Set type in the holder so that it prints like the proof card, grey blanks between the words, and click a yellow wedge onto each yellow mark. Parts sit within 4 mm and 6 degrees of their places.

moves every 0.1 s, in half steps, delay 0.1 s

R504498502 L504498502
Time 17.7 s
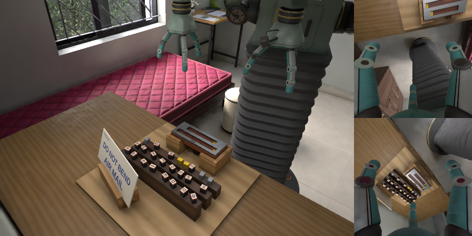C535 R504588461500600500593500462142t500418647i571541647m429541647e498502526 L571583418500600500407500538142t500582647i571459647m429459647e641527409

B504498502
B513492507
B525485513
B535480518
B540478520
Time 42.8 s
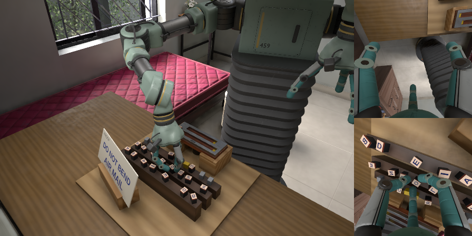C535 R498646388516596478444527578021t500486647i518510647m482510647e466574467 L592583384500600500405500530142t500582647i571459647m429459647e662527393

hold
hold
Rt500502500i496498501m504498501
hold
Ri495497500m505497500
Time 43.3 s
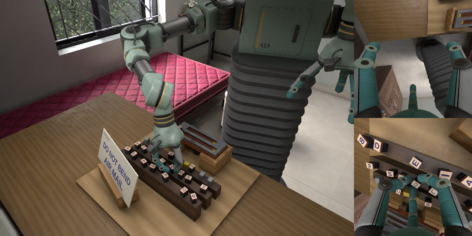C535 R498647388516596478444527578018t500487647i517510647m483510647e466575467 L592583384500600500405500530142t500582647i571459647m429459647e662527393

Ri494496499m506496499
Ri493496498m507496498
Ri493497498m508496498
Ri492497497m508497497
Ri492498497m508498497
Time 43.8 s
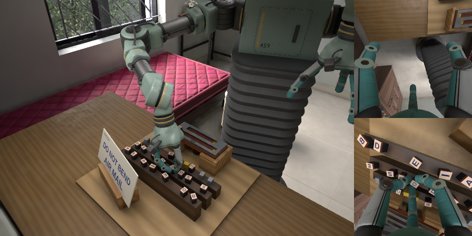C535 R498647388516596478444527578011t500488647i513506648m487506648e466575467 L592583384500600500405500530142t500582647i571459647m429459647e662527393

hold
Rt500501499i492499497
Rt500502499
hold
hold
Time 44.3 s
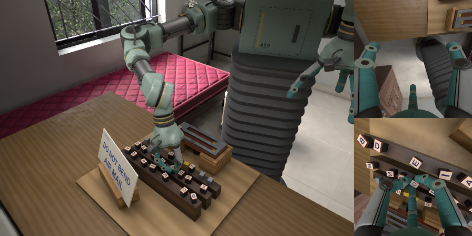C535 R498647388516596478444527578010t500488647i513505648m487505648e466575467 L592583384500600500405500530142t500582647i571459647m429459647e662527393

R503482503
R504466506498494499500
R508454523496466498500
R514452543494434493500
R518456564493408491500
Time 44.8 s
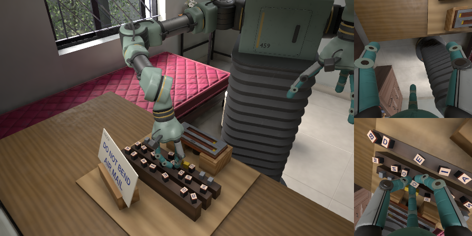C535 R499642390519596479435529571010t500488647i513505648m487505648e465573468 L592583384500600500405500530142t500582647i571459647m429459647e662527393

R523464577495394487500
R527474585497388488500
R530482587499386487500
R532486588502386486500
R531488585504388486500
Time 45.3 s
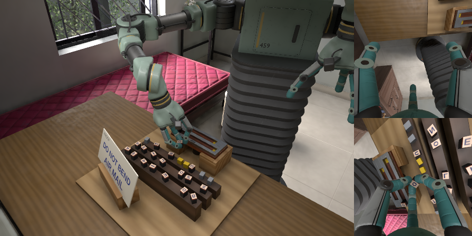C535 R505636408538593500407538502010t500488647i513505648m487505648e462568474 L592583384500600500405500530142t500582647i571459647m429459647e662527393

R531494581506394487500
R528498571505402489500
R523502558506418492500
R516506544505438493500
R511512526506462496500
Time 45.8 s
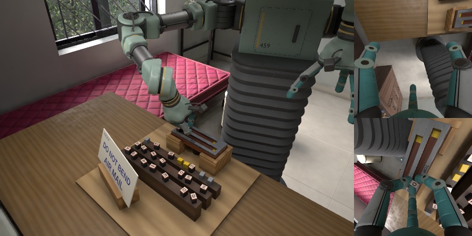C535 R510635425534589531433546442010t500488647i513505648m487505648e463565470 L592583384500600500405500530142t500582647i571459647m429459647e662527393

R505516513
R503512503
hold
hold
hold
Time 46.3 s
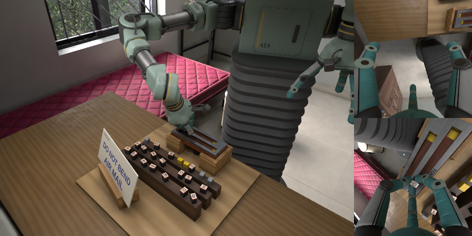C535 R511638427531588537441548435010t500488647i513505648m487505648e465566467 L592583384500600500405500530142t500582647i571459647m429459647e662527393

R503504503497500503500
R502508501496498505500
R499508497
R496504494498500504500
R499500497492500508500
R503498503485500515500
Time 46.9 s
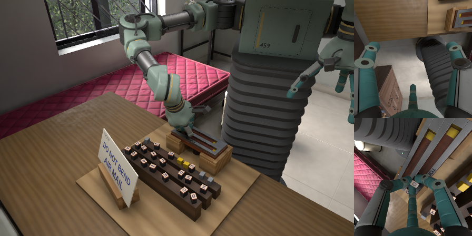C535 R510640426529589536440546434010t500488647i513505648m487505648e465566467 L592583384500600500405500530142t500582647i571459647m429459647e662527393

R507498509475500524500
R509500510469500526500
R509502510476500520500
R508504508
R505504504
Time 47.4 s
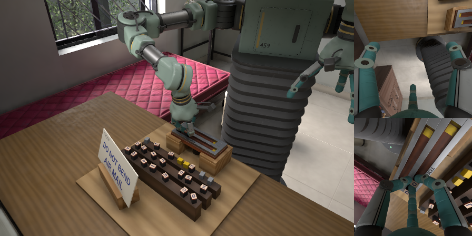C535 R511640427515597520435525428010t500488647i513505648m487505648e463565471 L592583384500600500405500530142t500582647i571459647m429459647e662527393

hold
hold
hold
hold
hold
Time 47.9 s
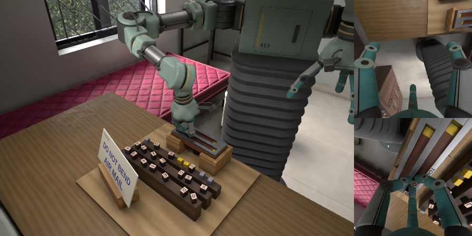C535 R511641427513597519434523428010t500488647i513505648m487505648e463565471 L592583384500600500405500530142t500582647i571459647m429459647e662527393

Rt500494499i505503500m495503500
hold
Rt500494499
Rt500495501i504503500m496503500
Rt500498501i502502499m498502499
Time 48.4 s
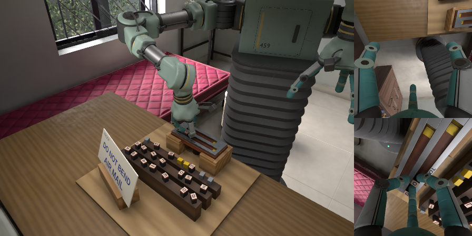C535 R511641427513597519434523428021t500482645i517508648m483508648e463565471 L592583384500600500405500530142t500582647i571459647m429459647e662527393

Rm499502499
Rm500501499
Ri500501500
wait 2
R501484503
R502470496499508502500
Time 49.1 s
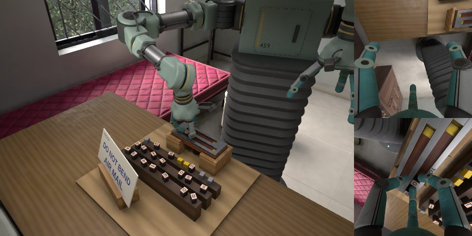C535 R511641427513597519434523428025t500481647i518510647m482510646e463565471 L592583384500600500405500530142t500582647i571459647m429459647e662527393

R511466470496536505500
R525474437492568508500
R540486402490594513500
R549492380489606515500
R556498365490612518500
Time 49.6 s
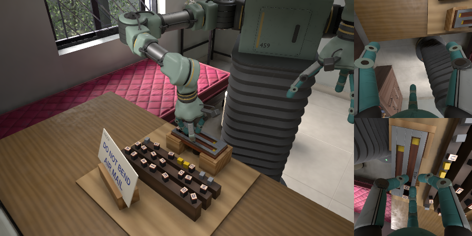C535 R515636415514599509410516460025t500481647i518510647m482510646e465565467 L592583384500600500405500530142t500582647i571459647m429459647e662527393

R556504363495612517500
R553512370497608516500
R547518385499600517500
R538528412501580513500
R528532436500560511500
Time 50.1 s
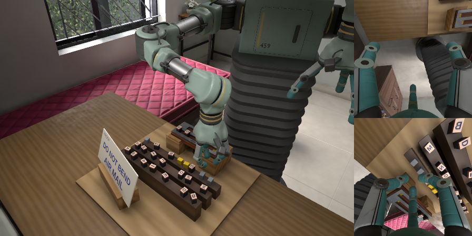C535 R526639386503600500408503539025t500481647i518510647m482510646e481569445 L592583384500600500405500530142t500582647i571459647m429459647e662527393

R515532465499534506500
R506526487
R500514500499504502500
hold
R501500503
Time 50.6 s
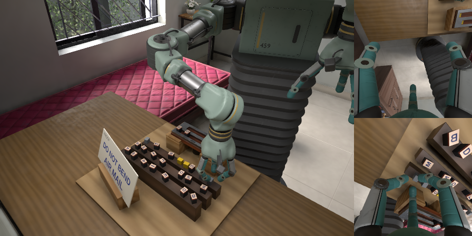C535 R528645379500600500418500557025t500481647i518510647m482510646e490573438 L592583384500600500405500530142t500582647i571459647m429459647e662527393

hold
hold
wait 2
R498496504
hold
hold
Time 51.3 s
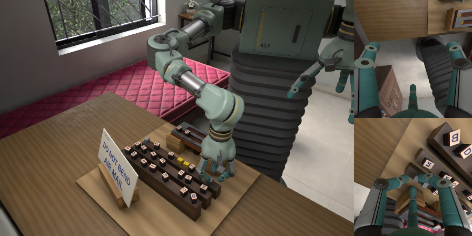C535 R528645379499600500418500557025t500481647i518510647m482510646e490574438 L592583384500600500405500530142t500582647i571459647m429459647e662527393

hold
R501508503t500497500i501501500m499501500
R501518503
R501524503
R500522500
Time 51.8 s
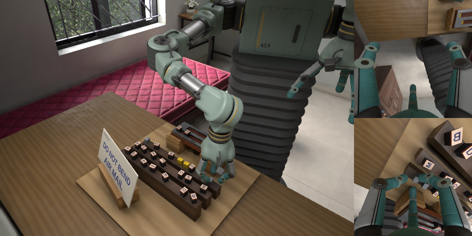C535 R528648380499600500418500557028t500478647i519511647m481511647e490574438 L592583384500600500405500530142t500582647i571459647m429459647e662527393

R501516503
R501512503
hold
hold
hold
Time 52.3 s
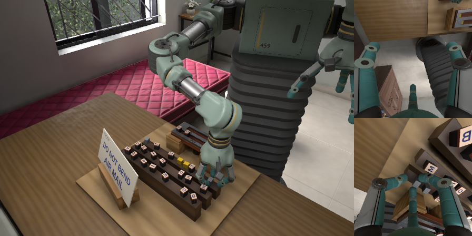C535 R528651379499600500418500557028t500478647i519511647m481511647e491577438 L592583384500600500405500530142t500582647i571459647m429459647e662527393

Rt500506501i496497501m505498501
hold
Ri496498501
Rt500507500i494497499m506496499
Rt500508500i493497499m506496499
Rt500507499i493497498m506496499
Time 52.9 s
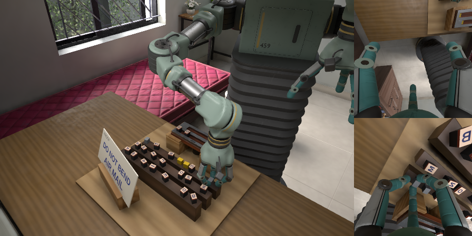C535 R528651379499600500418500557016t500486648i516508648m485508648e491577438 L592583384500600500405500530142t500582647i571459647m429459647e662527393

Ri492498498m508497498
Rm508499497
hold
hold
R501484503
R499468508
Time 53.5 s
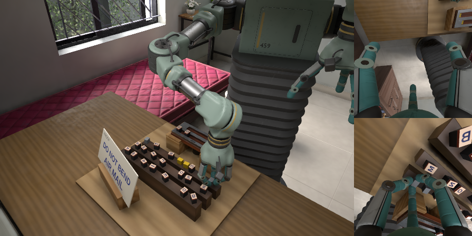C535 R528651379499600500418500557011t500491647i515507649m485506648e491577438 L592583384500600500405500530142t500582647i571459647m429459647e662527393

R492446529497502503500
R484436558493504506500
R475438589490506509500
R467450612486506512500
R464466624486508512500
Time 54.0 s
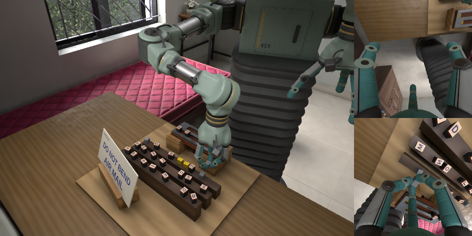C535 R525640390496600495419499559011t500491647i515507649m485506648e483570443 L592583384500600500405500530142t500582647i571459647m429459647e662527393

R463476628488508512500
R465486622488508512500
R469492613491506511500
R476500592492506509500
R483506571494504508500
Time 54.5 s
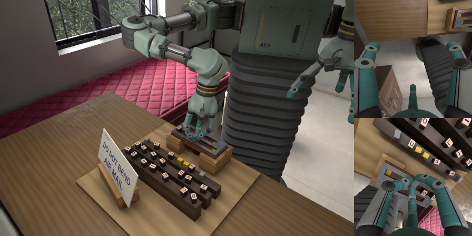C535 R517636416486598485423498563011t500491647i515507649m485506648e468566461 L592583384500600500405500530142t500582647i571459647m429459647e662527393

R491514542
R496516520498502504500
R500512504
hold
hold
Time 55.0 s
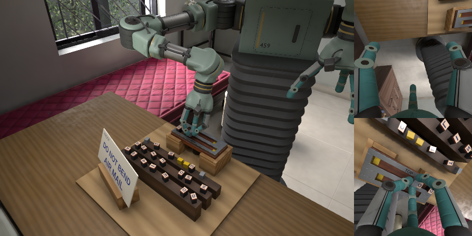C535 R514639423482597483424497565011t500491647i515507649m485506648e465568467 L592583384500600500405500530142t500582647i571459647m429459647e662527393

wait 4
R504498502
hold
hold
hold
R498498506
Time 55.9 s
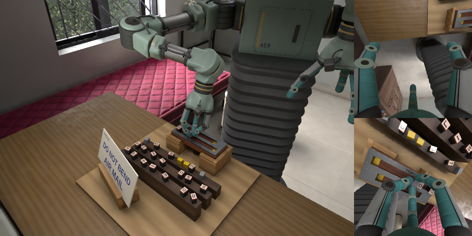C535 R515639423482597483424497565011t500491647i515507649m485506648e465568466 L592583384500600500405500530142t500582647i571459647m429459647e662527393

R493500510
R487500514500502500500
R483500519
R481498520
R482498521
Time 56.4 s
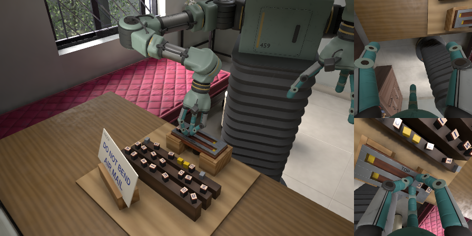C535 R512640425482597484425497566011t500491647i515507649m485506648e464568469 L592583384500600500405500530142t500582647i571459647m429459647e662527393

R487496516
R491498511
R498502506
R503506503
R507506505
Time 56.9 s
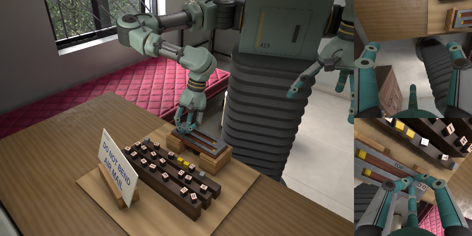C535 R509640428482597484425497566011t500491647i515507649m485506648e462568474 L592583384500600500405500530142t500582647i571459647m429459647e662527393

R508502508501500498500
R506498507508500492500
R501498503514500487500
R497500497524500480500
R495500496528500475500
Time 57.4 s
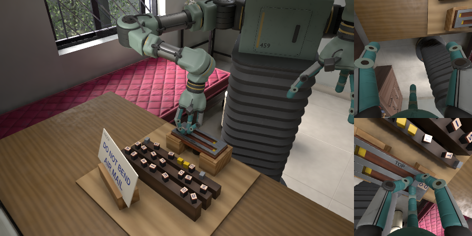C535 R510641428487599489424498565011t500491647i515507649m486506648e462569474 L592583384500600500405500530142t500582647i571459647m429459647e662527393

R495500496522500479500
R497500497512500488500
R500500500504500495500
hold
R502498501
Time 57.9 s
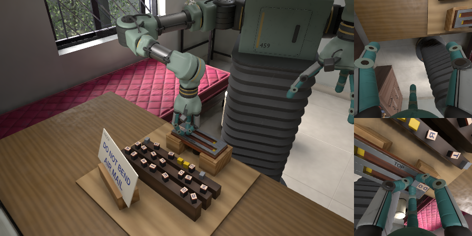C535 R509642428499600501424498565011t500491647i515507649m486506648e461569475 L592583384500600500405500530142t500582647i571459647m429459647e662527393

hold
hold
Rt500495500i505502500m496503500
hold
Ri505502499m496503499
Ri505503500m495503500
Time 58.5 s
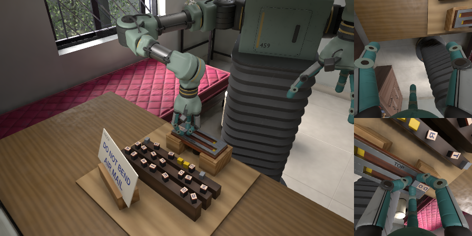C535 R509642427499600501424498565017t500488647i518508648m483508648e461569475 L592583384500600500405500530142t500582647i571459647m429459647e662527393

Ri504503500
Ri501502500m498502500
hold
Ri499501499m500501499
hold
Ri500501499
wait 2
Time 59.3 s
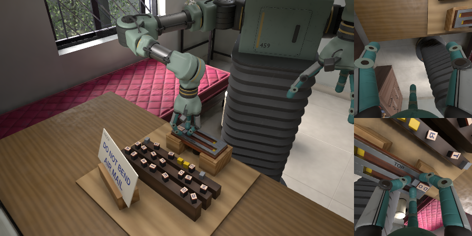C535 R509642427499600501424498565025t500487647i521512647m479512647e461569475 L592583384500600500405500530142t500582647i571459647m429459647e662527393

R502484501
R502472494500498500500
R504470460500492500500
R504480424500486500500
R506488389498484499500
R508494375498482499500
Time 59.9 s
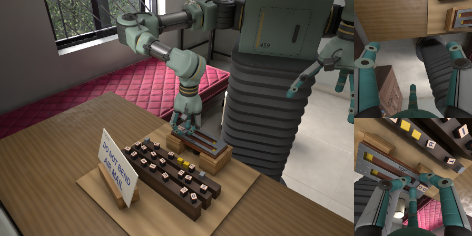C535 R509638422499600501422498562025t500487647i521512647m479512647e463567471 L592583384500600500405500530142t500582647i571459647m429459647e662527393

R508496369498482499500
R508498369498482499500
R507498377498482499500
R506502389498484499500
R504506408496486500500
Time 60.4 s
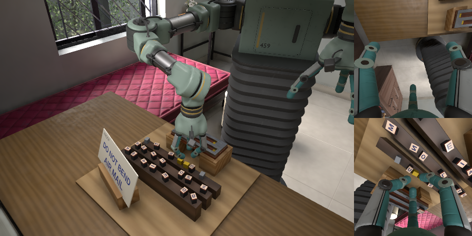C535 R511638393500600501414499551025t500487647i521512647m479512647e475566452 L592583384500600500405500530142t500582647i571459647m429459647e662527393

R504510430496490500500
R503514458497494501500
R503514484
R501510498
R501504503
